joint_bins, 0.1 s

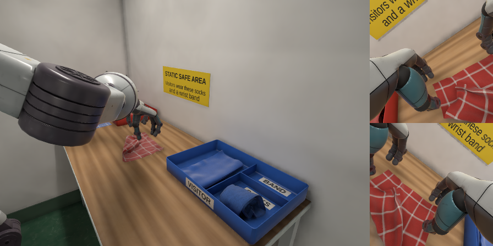R joints 64 41 -82 104 30 -65 67, 663 -86 87, -1 0 -100, 99 11 -1, 56, tips 21 20 153, 30 96 155, 6 96 154. L joints 33 21 -34 99 12 -78 35, 699 99 80, 0 0 -100, -100 2 0, 56, tips 21 -20 154, 30 -96 155, 5 -96 154. Torso joints 570. Base. Camera 294 -886 477, 56 75 -36, 80 -59 1

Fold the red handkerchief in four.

129 125 128 122 130 130 125 120 128 128 128 128 128 128 128 128 128 128 128 128 127 128 129 128 120 128 128 128 128 128 128 128 128 128 128 128 128 128
